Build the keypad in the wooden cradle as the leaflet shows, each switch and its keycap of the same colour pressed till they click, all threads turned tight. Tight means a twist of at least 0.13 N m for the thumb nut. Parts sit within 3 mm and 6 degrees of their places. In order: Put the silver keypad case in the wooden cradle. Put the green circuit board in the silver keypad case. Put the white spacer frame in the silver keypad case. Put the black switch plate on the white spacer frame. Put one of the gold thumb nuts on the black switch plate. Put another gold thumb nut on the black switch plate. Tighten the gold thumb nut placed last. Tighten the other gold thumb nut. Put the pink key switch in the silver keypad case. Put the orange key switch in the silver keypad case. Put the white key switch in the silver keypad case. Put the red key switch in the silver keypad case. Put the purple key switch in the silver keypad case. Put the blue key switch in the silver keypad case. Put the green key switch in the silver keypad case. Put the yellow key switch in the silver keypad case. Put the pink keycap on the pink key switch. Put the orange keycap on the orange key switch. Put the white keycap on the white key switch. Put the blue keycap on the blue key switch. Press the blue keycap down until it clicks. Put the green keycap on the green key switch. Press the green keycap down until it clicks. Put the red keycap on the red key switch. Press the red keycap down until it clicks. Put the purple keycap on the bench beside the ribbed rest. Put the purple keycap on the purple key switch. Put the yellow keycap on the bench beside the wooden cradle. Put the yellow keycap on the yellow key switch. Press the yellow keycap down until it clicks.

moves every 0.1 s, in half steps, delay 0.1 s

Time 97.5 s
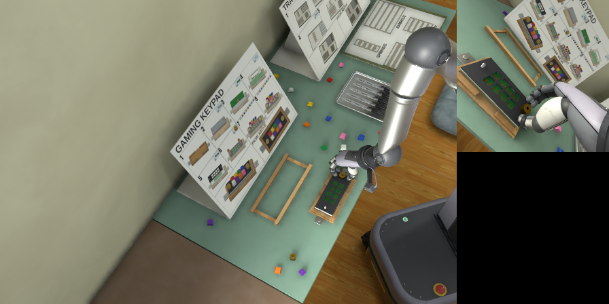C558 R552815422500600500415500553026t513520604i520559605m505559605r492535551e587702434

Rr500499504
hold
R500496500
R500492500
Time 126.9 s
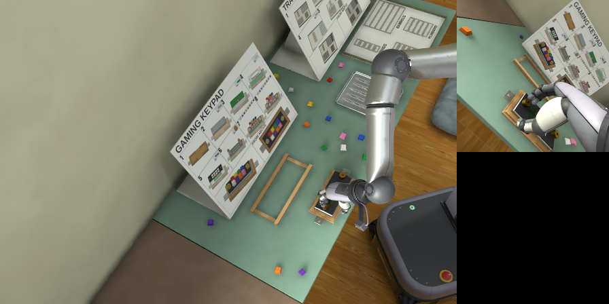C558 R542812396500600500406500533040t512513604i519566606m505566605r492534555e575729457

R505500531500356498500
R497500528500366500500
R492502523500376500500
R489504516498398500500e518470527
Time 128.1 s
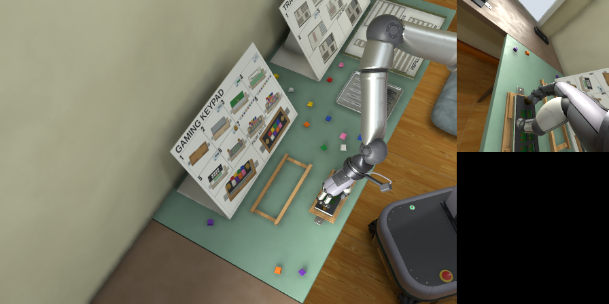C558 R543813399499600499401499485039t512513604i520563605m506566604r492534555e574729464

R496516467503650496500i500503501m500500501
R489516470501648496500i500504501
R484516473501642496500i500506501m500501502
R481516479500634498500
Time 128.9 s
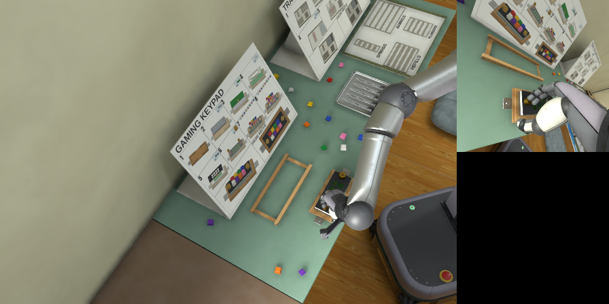C558 R539813392499600501473499596039t512513604i520566605m505565605r492534555e579746432

R520492514500408500500i500498500
R525496519500378500500i499496500m500500499
R525498522500364500500e481432610
R522498526500358498500m500499499e485446623
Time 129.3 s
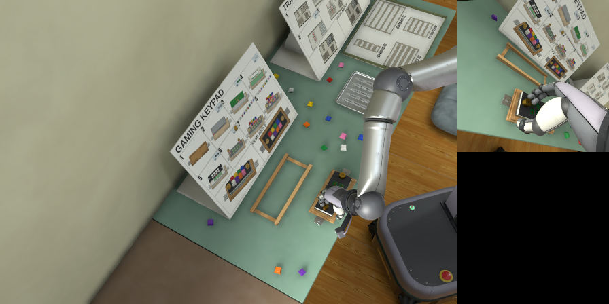C558 R540812394499600500435499576041t512513604i520568606m505567607r492534555e576738442

R517498529500356498500
R511500530500354498500
R503500529500356498500
R498500526500366500500
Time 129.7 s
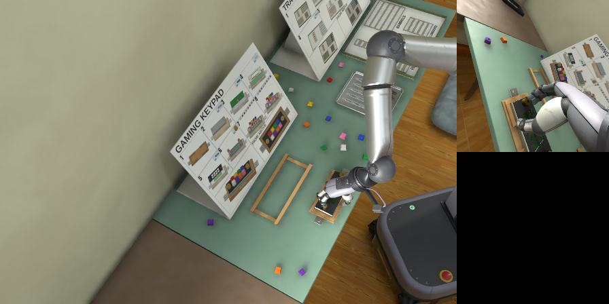C558 R543812399500600500400500498040t512513604i519566606m505566606r492534555e574729464

R492502523498376498500e519474566
R491506517498402500500e520456512
R490514510498442502500e512466488
R498520502500494502500e497504493
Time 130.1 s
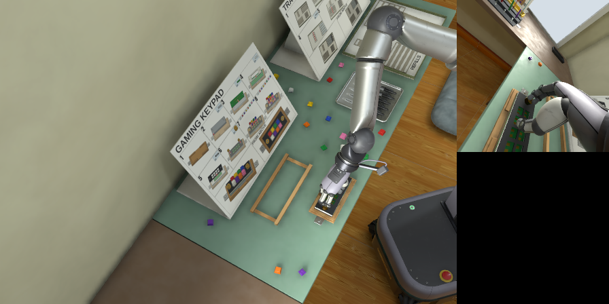C558 R542813403501600500433501426040t512513604i519566606m505565605r492534555e578723476

R509518493500552500500e484536499
R515518484500596498500i501500500e478542476
R512518476500626498500m500501500e479532433
R509516469500640498500e484528390
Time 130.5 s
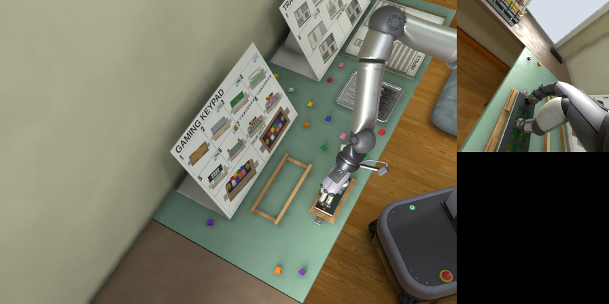C558 R543813402499600499414499449040t512513604i520565605m505566605r492534555e575727473

R504516466501648496500e490534366
R500516465501650496500i500504500
R493516468501650496500
R489516470501648496500i500507501
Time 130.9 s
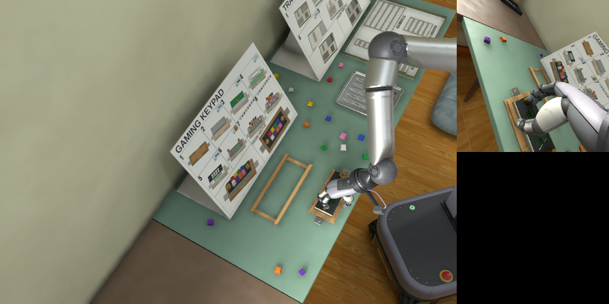C558 R543813396499600499406499534037t512513604i520561604m505565604r492534555e575733451

R484514475501640496500i500508501m500501502
R481514481501632496500m500502502
R484506487501600496500i500509501
R493494495498558498500i500509501m501502502
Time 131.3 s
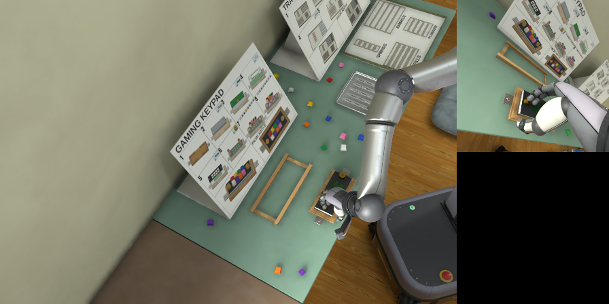C558 R539813392499600501461499592038t512513604i519563604m505565604r492534555e578745433

R504490503498498498500
R515490509498442500500i500502500
R522492514500400500500i500496500
R525496519500374500500i500495500m500499499
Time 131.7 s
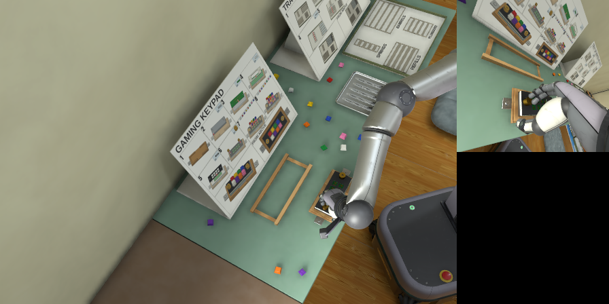C558 R539812392500600500455500589043t512513604i520571605m506567606r492534555e577740438

R525498522500362500500
R520500528500356498500
R515500531500354498500
R509500530500354498500e498478640
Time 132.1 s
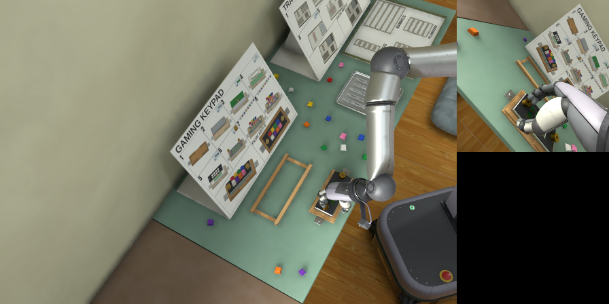C558 R542812396499600500407499537040t512513604i520566605m506566605r492534555e575731453

R503498529498358498500
R496500526498366498500
R492500523500376498500e518474560
R489500514498410502500e518464515
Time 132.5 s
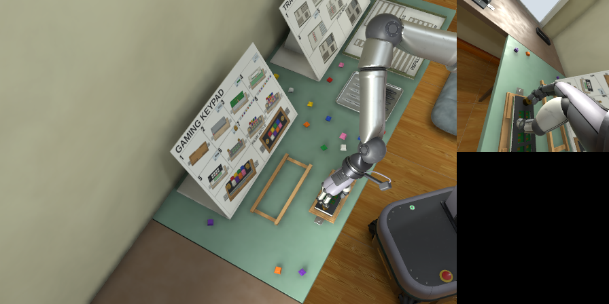C558 R543812402501600501417501444040t512513604i520566605m506566605r492534555e576726478

R489496506497452504500
R496496499
hold
hold
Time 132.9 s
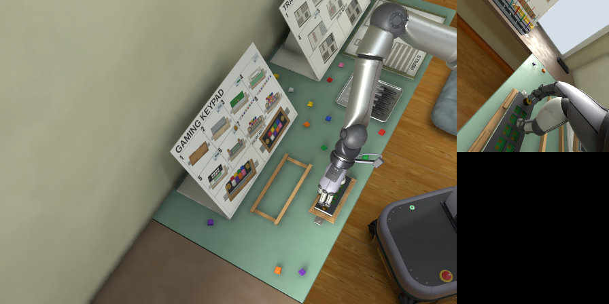C558 R541812403500600500437500422040t512513604i520566605m506566605r492534555e578723477

R500512502
R502524502500506498500
R507524495500538498500
R514518488500574498500
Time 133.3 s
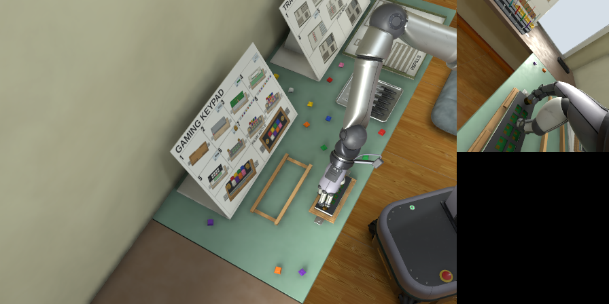C558 R541813404500600499436499423039t512513604i520565605m506565605r492534555e577725478

R516516480502606498500
R513516474502628498500m499500501e480532413
R509516469502640498500i500501501
R504516466500646498500
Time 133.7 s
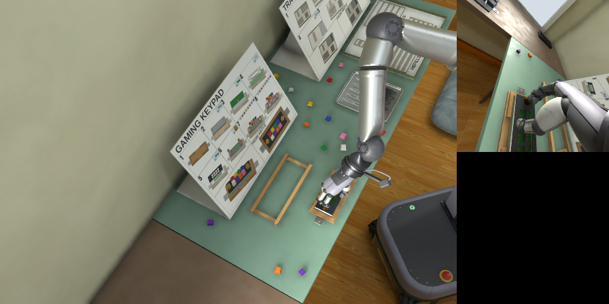C558 R543813400499600499403499477038t512513604i520563605m506565605r492534555e574729467

R498516467500648498500
R491516468501648496500i501505501
R487516471501644496500
R482516477501636496500i501507501m500503502
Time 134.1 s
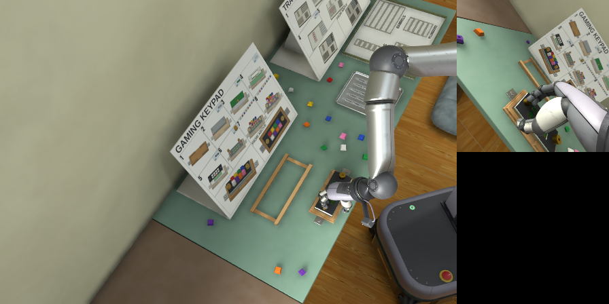C558 R542813394498600499421499561037t512513604i519562605m505564605r492534555e575738444

R481514482499622496500i502508501
R485502491499582496500
R494492499498534498500i502508500
R505490505498472498500i501506500
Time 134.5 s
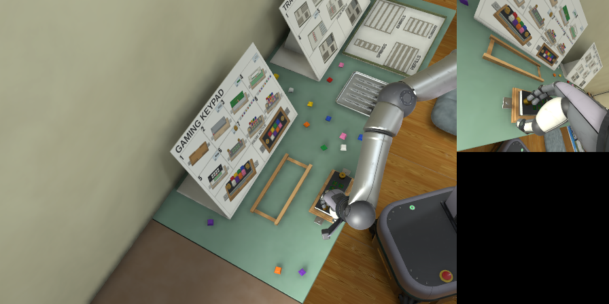C558 R539813392499600501472499596039t512513604i520565606m505566605r492534555e579747432

R517492509498422500500i499500500
R524494516498386500500i499496500m500500499
R525496521498368500500m500499499
R522498526500360498500e484440619
